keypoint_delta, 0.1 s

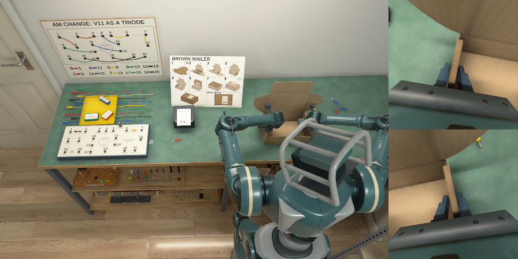R 583 1330 927, 10 90 41, 99 -12 1, 22. L 352 1330 930, -13 90 42, 99 15 0, 22. Base. Camera 1360, -2 82 57, 100 2 0

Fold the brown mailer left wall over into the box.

R498511501507497504498498503 L501520500503501501494499501 B500500500
